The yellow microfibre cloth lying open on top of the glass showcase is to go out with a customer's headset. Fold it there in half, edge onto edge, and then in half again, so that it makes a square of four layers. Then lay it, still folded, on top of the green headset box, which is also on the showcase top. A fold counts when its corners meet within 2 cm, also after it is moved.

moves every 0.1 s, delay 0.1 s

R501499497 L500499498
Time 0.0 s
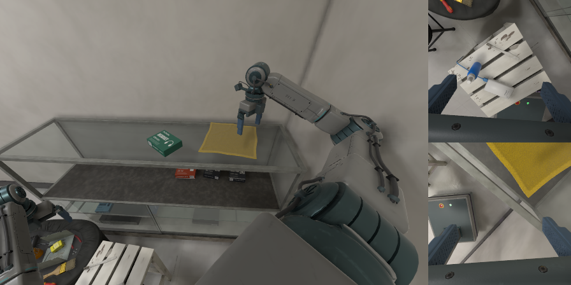C539 R539591390500600500574500567110e612570348 L346659313500600500574500567110e405625247

hold
R500499498500501501500
R498499498500503502500
R495500499499505504500
R492501499498507506500
R489502499497510507500
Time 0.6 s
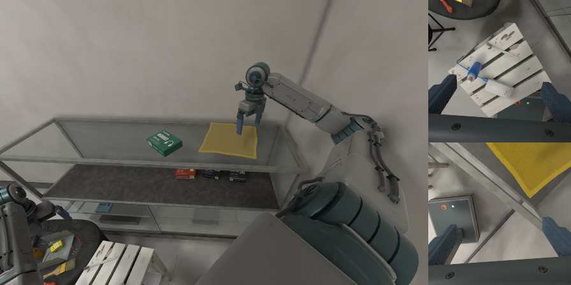C539 R538591390498600499576502565110e612570348 L346659313500600500574500567110e405625247

R486503499496512509500
R483503499494515511500
R481502501493518512500
R478501501492520514500
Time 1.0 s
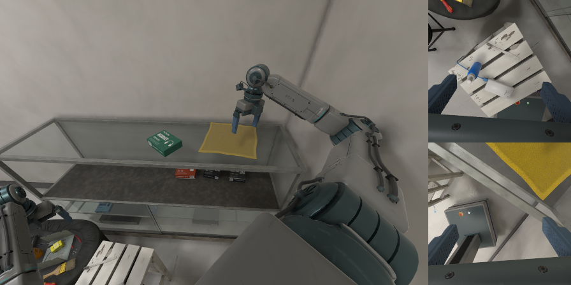C539 R533593391486599495584514552110e612571348 L346659313500600500574500567110e405625247

R476499502490523515500
R474498503488525516500
R472496504485528518500
R470494506483531519500
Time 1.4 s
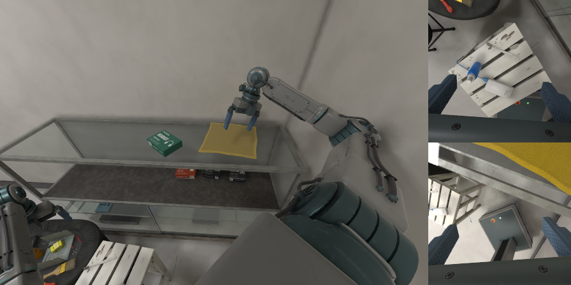C539 R526593392470595490590531530110e611572348 L346659313500600500574500567110e405625247

R470491509480533519500
R469488511476535520500
R470485515472536521500
R471482519469538522500 L500499499
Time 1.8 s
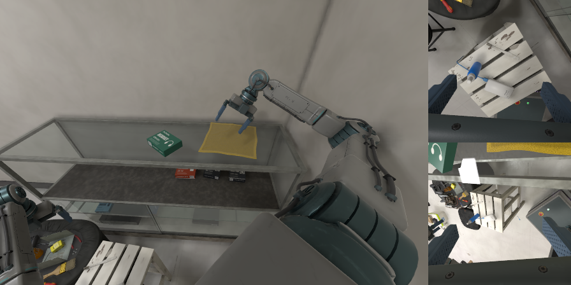C539 R516591395446583485584552487110e611574348 L346659313500600500574500567110e405625247

R474479524465539522500
R478477529462540523500
R482475535458541524500
R488473541454541526500
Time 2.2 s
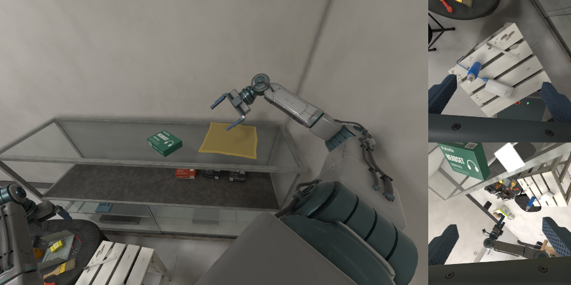C539 R505584404418557488546551427110e611577347 L346659313500600500574500567110e405625247

R494473548450540528500
R502474554447539530500
R511477559445538532500
R520480564443537534500
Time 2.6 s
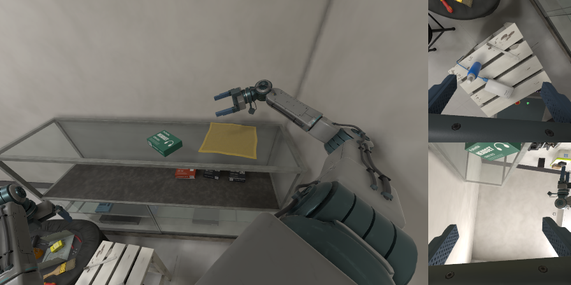C539 R503577419405530504500512401110e610580347 L346659313500600500574500567110e405625247

R530485568441536537500
R540492570441535540500
R550500571441534543500
R560509570442534547500
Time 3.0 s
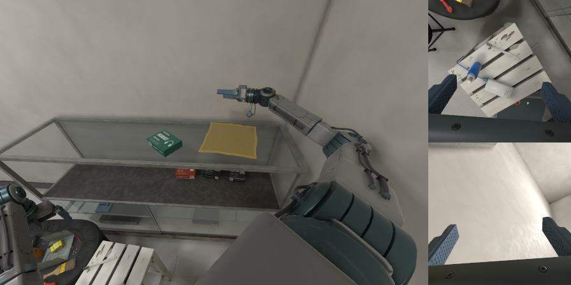C539 R513572445408500539471433431110e610583346 L346659313500600500574500567110e405625247

R569518568443533550500
R575528563445533553500
R577540555449534555500
R571553542454534555500
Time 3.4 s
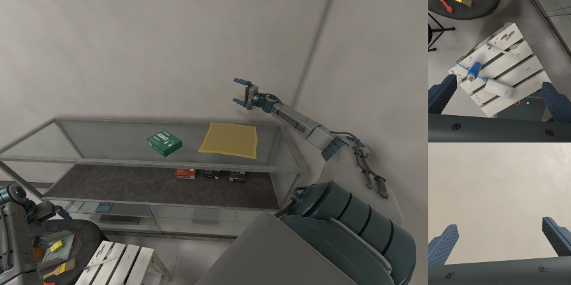C539 R535578469433492574508400496110e609587344 L346659313500600500574500567110e405625247

R554566527460535553500
R530573510467534549500
R511572500474534547500
R506567498476536549500
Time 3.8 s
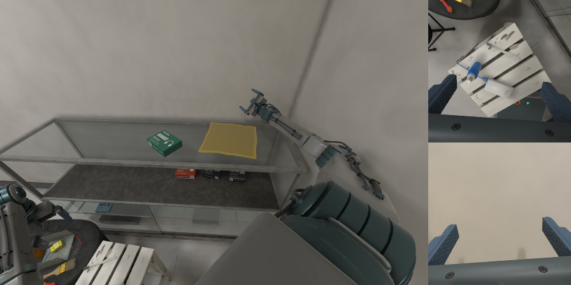C539 R552597479466501594561424523110e606596343 L345659313500600500574500567110e404625247

R512566504473538553500
R514565508468536554500
R507563507466532551500
R493554504466525547500
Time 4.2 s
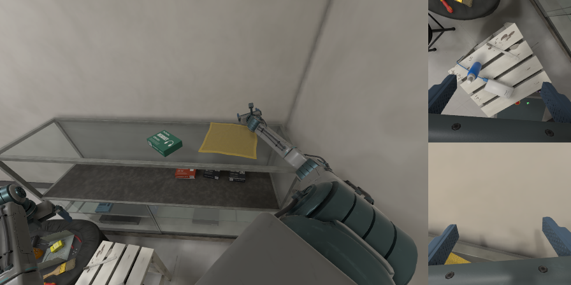C539 R556620480501522597598478504110e592611344 L346659313500600500574500567110e405625247

R479541501468519543500
R467525499471513538500
R459512498474508534500
R457503497476504530500
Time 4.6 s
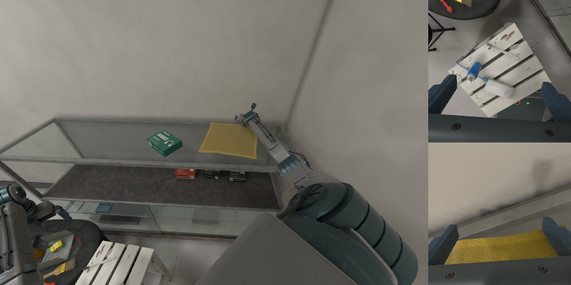C539 R550637482501562578592530475110e574611353 L346659313500600500574500567110e405625247

R461497495477501525500
R474493493478498516500
R492494490479495507500
R512494488480492497500
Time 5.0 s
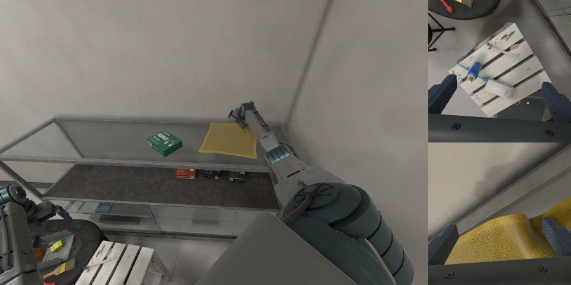C539 R538637481483579559582545463110e565603361 L346659313500600500574500567110e405625247

R529495484480490491500
R539495479480488488500
R542495475481487488500
R540494473482487489500
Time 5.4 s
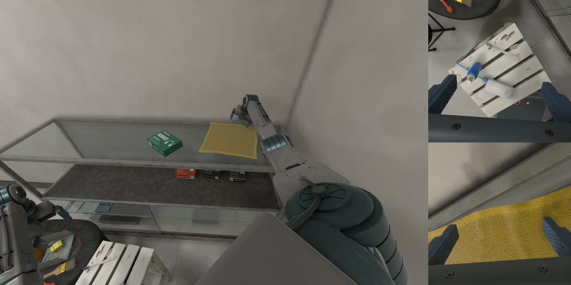C539 R547637476486592537589528465110e562593365 L346659313500600500574500567110e405625247

R535494472482488491500
R529494473483489493500
R524493474485490495500
R520493476487491497500
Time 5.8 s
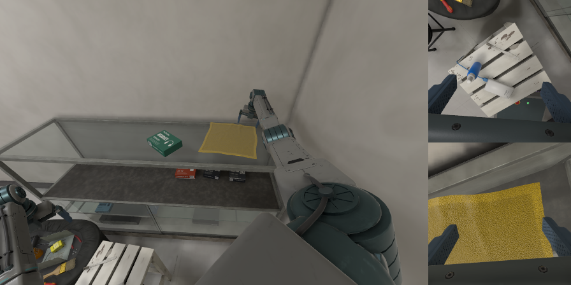C539 R559635468491598516596513474110e562586368 L346659313500600500574500567110e405625247

R516493479490493498500
R513494482492494499500
R508495486494496499500
R505496490
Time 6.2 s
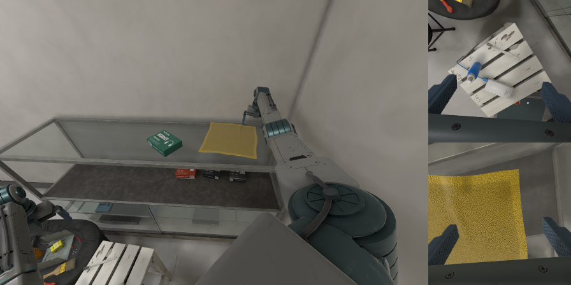C539 R564634462493600504598508481110e563582369 L346659313500600500574500567110e405625247

R502497494498499500500
hold
hold
hold
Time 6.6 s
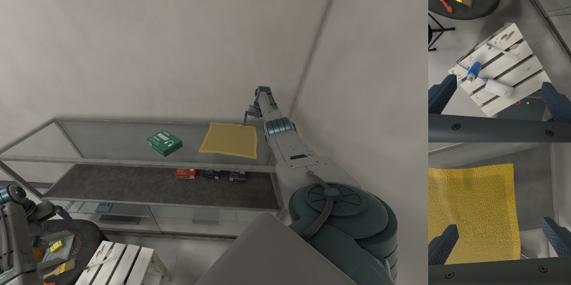C539 R565634461493600501598507482110e563581369 L346659313500600500574500567110e405625247

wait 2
R499498496500500500460
R499500495500500500460
R500502494500499499460
R501503493
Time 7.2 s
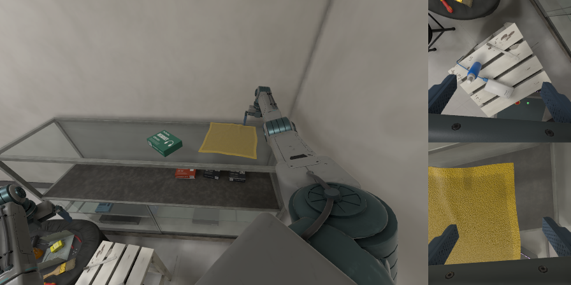C539 R565634461493600501598507483100e563582369 L346659313500600500574500567110e405625247

R501504492500499500460
R501504492501500500472
R501504493
R501504493500500500500
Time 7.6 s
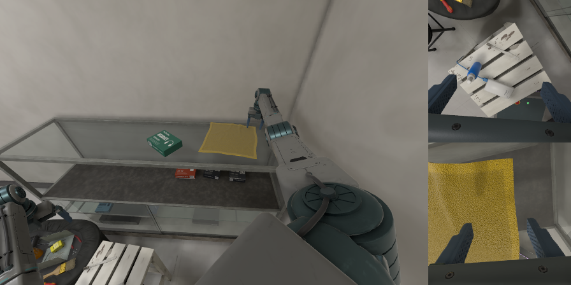C539 R565636459494600501598507483070e566586367 L346659313500600500574500567110e405625247

R500504494500499500500
R500505494
R500505495
R500505495
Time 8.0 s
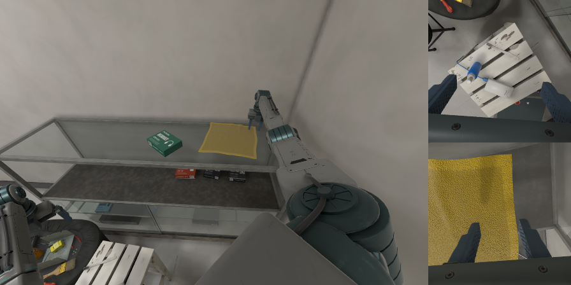C539 R565638458494600501599507484050e567588366 L346659313500600500574500567110e405625247

R500505495
R500505496
R500505497
R500505497
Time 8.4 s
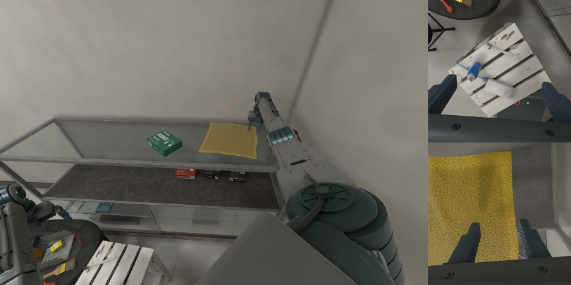C539 R565641458494600501599507484050e567590366 L346659313500600500574500567110e405625247

R500506497
R500505497
R500505497
R500505497
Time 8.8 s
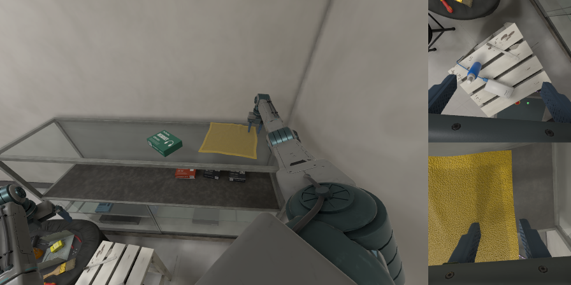C539 R565643457494600501599507484050e567590366 L346659313500600500574500567110e405625247

R500506497
R499506498
R499506498
R499505498
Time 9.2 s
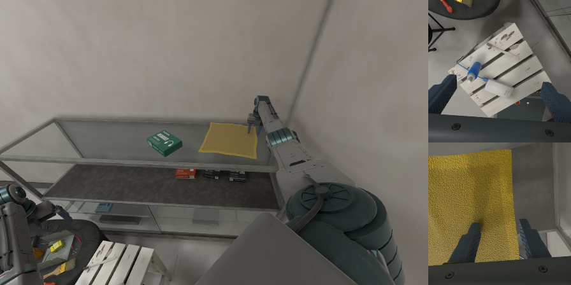C539 R565646457493600501599507484050e566591366 L346659313500600500574500567110e405625247

R500505497
R500498497
hold
hold
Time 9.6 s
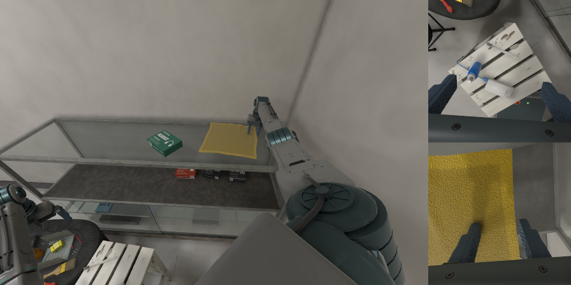C539 R565646458494600501599506484050e566591366 L346659313500600500574500567110e405625247

hold
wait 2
R500498498500500500490
R500499498500500500490
R500500498500500500490
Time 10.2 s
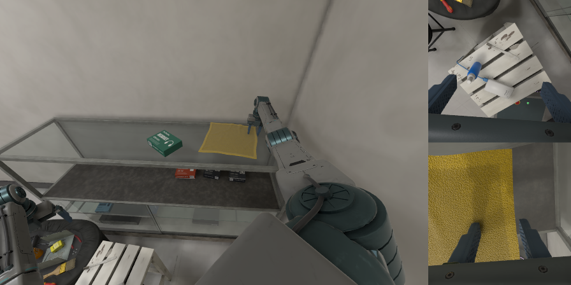C539 R565646458493600501599507484050e566590366 L346659313500600500574500567110e405625247

R499501497500500500490
R500502497500500500490
R500502497500500500490
R500502497500500500490
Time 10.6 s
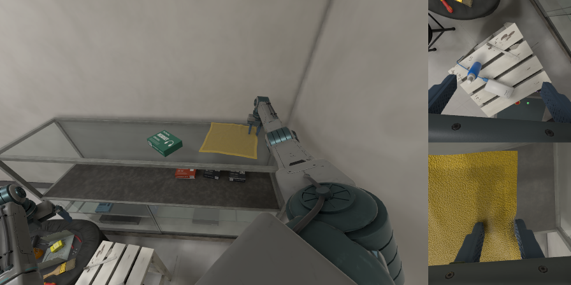C539 R565646458493600501599507484040e566590366 L346659313500600500574500567110e405625247

hold
R500502498500500500490
R500502498500500499490
R500503498500500499490
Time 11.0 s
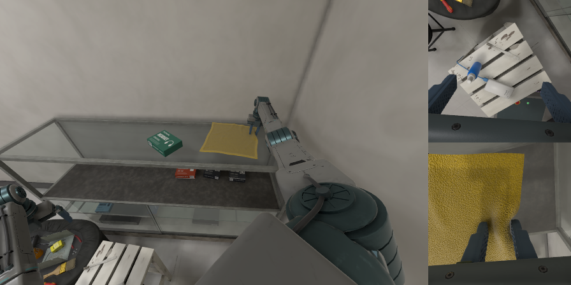C539 R565646458493600501599507485021e566590366 L346659313500600500574500567110e405625248

R500503498500500499490
R500503497499500500494
R501502497499500500495
hold
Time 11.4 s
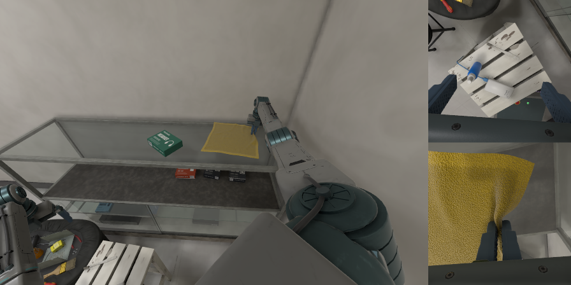C539 R565646458493600502599507485006e566590367 L346659313500600500574500567110e405625248

R500503498
hold
R500503497500500499490
hold
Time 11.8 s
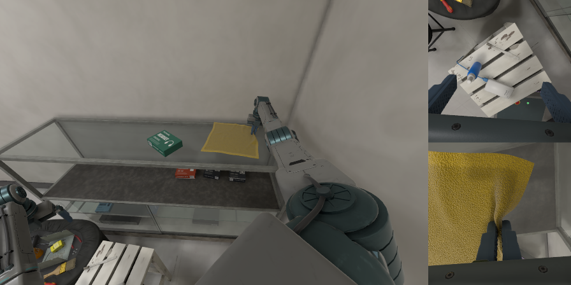C539 R565646458493600501599507485006e566590367 L346659313500600500574500567110e405625248

hold
hold
hold
R495493499
R490485500499500498500
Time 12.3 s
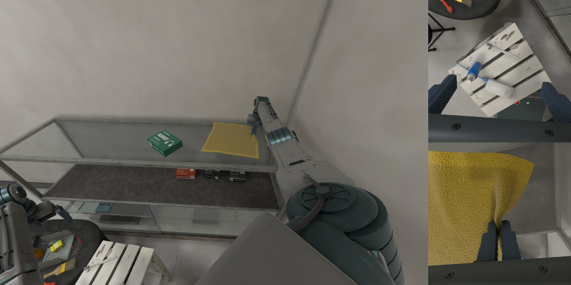C539 R565646458493600501599507485005e566590366 L346659313500600500574500567110e405625248

R481475502499500497500
R475466502500500496500
R470461502500500495500
R468460502500500495500
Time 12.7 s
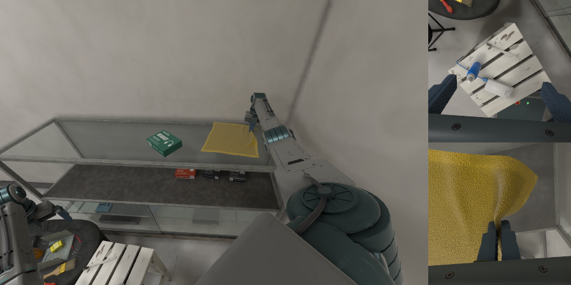C539 R559639459497600501599503485005e561588367 L346659313500600500574500567110e405625247

R466463502499500495500
R466465504499500495500
R464468505499500494500
R463470505500500494500
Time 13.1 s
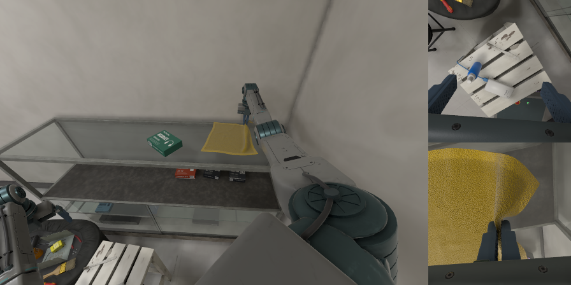C539 R549628460501600500599499485005e553584370 L346659313500600500574500567110e405625247

R467475503501500494500
R473481501502500495500
R484489499
R493494498
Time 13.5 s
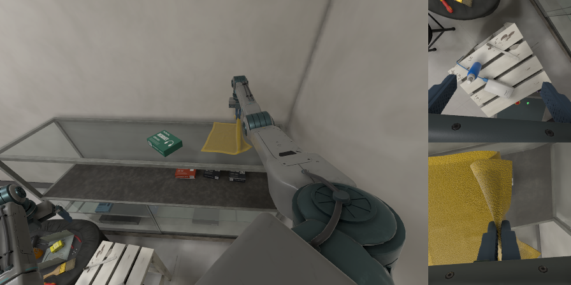C539 R537619463508600501598492485005e542576372 L346659313500600500574500567110e405625247

hold
hold
hold
hold
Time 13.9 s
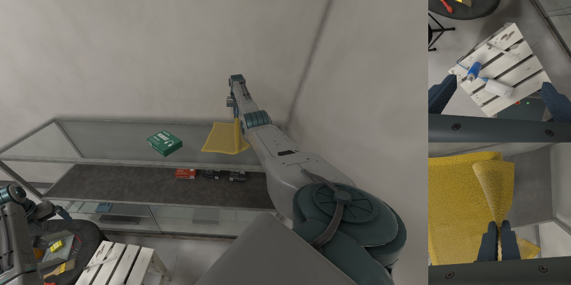C539 R536619463509600501598492484005e541576372 L346659313500600500574500567110e405625247

hold
R490501499503500499500
R479505503506501497500
R465511507509501496500
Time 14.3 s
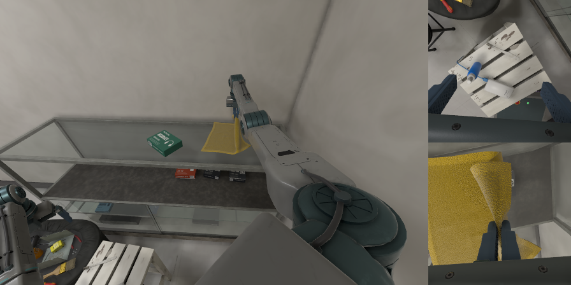C539 R536619463509600502598492484005e541576372 L346659313500600500574500567110e405625247

R456515510511501495500
R451521511513501496500
R452525512514501497500
R456531511514501499500
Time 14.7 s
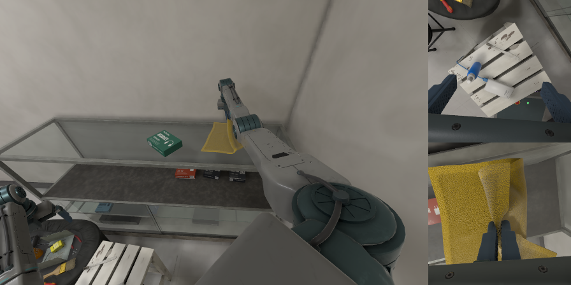C539 R520625467514598515598489482005e530581370 L346659313500600500574500567110e405625247

R462534509514501501500
R472534505511501502500
R482529503508501502500
R491517500505500501500
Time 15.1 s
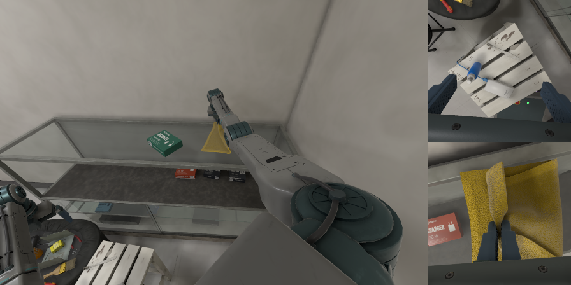C539 R508637471513595528598492479005e525587367 L346659313500600500574500567110e405625247

R496507498
R499500497
hold
hold
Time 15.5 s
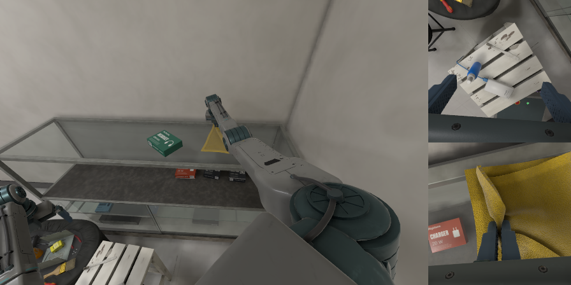C539 R506641472513594531598494479005e525589367 L346659313500600500574500567110e405625247

hold
hold
R501498497500501500531
hold
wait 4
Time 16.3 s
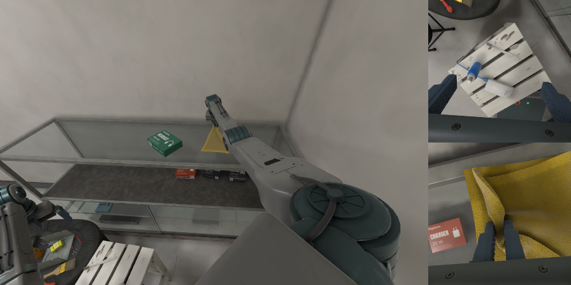C539 R507641472513594531598494479022e525589367 L346659313500600500574500567110e405625247

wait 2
R500495496
R499484495
R499472493500499500500
R501458490500496500500
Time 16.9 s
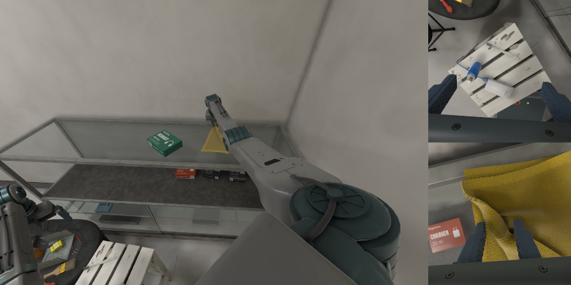C539 R506639471513594531597494479036e525590366 L346659313500600500574500567110e405625247

R503453487499492500500
R508461485498487499500
R513475486497482498500
R516485487496479497500
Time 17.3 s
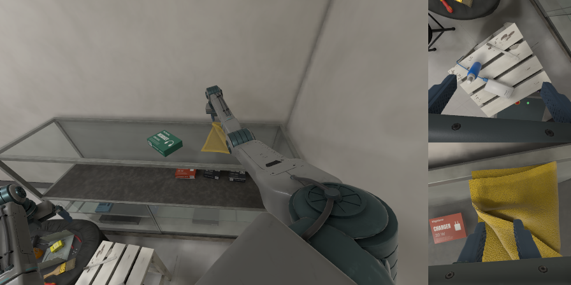C539 R507626468511594531599493486036e529592366 L346659313500600500574500567110e405625247

R517490487495478497500
R517490488495478498500
R516491487496478498500
R516490487496478498500
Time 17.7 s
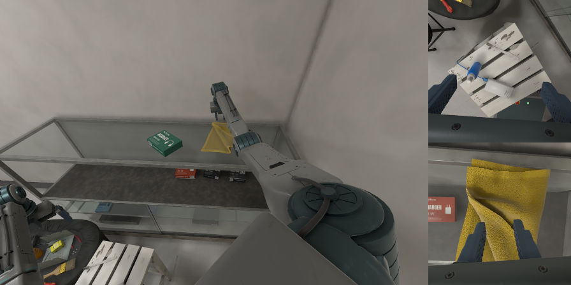C539 R512623465506596529599490511036e536596366 L346659313500600500574500567110e405625247

R516490487496477497500
R517489487496477497500
R517490487496477498500
R517491487496478498500
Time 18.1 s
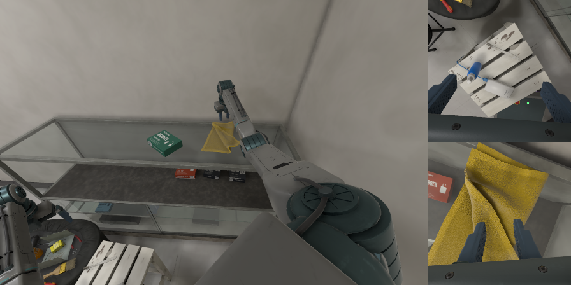C539 R519619461502597525591488540036e545597365 L346659313500600500574500567110e405625247

R516492487496478498500
R516495487496478497500
R515498487496478497500
R514500487496478497500
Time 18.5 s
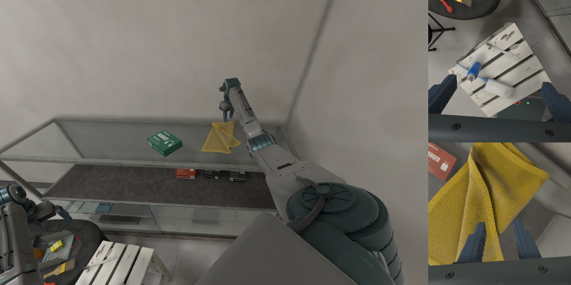C539 R523618457499598521579488560036e550597365 L346659313500600500574500567110e405625247

R514501486496478498500
R514502486496478498500
R515502486496478498500
R514502486496477497500
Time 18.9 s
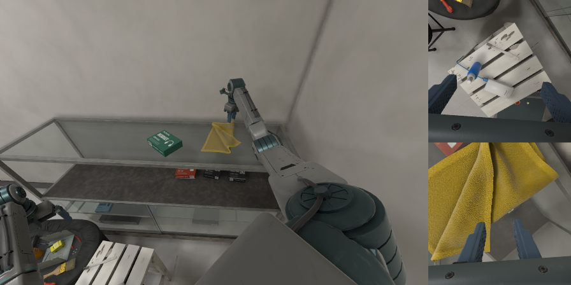C539 R529619453497599515558490581036e557598364 L346659313500600500574500567110e405625247

R514502486496477497500
R514502486496477497500
R514502486496478498500
R515503486495478498500
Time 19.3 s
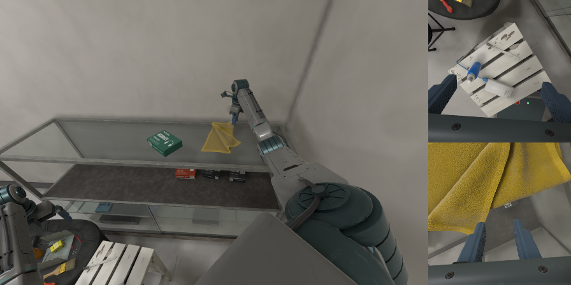C539 R533620450497599510537492593036e560599363 L346659313500600500574500567110e405625247

R515502486495478498500
R514502486496478497500
R515503485496478497500
R519510482497480498500
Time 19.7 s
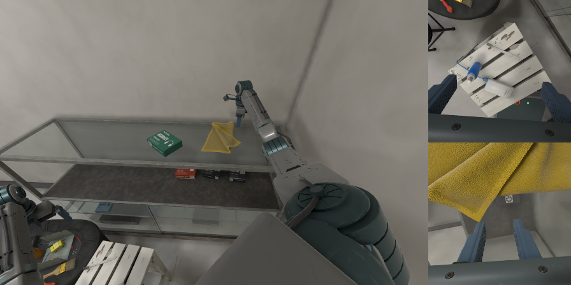C539 R538622445498600503509497600036e566600362 L346659313500600500574500567110e405625247

R523518479497483498500
R524524478498489499500
R521523481
R514515487
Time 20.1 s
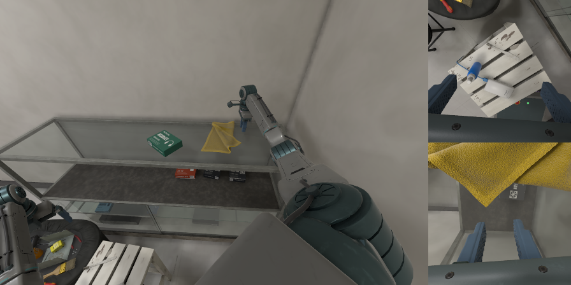C539 R545627440500600500491500600036e574602359 L346659313500600500574500567110e405625247

hold
hold
hold
hold
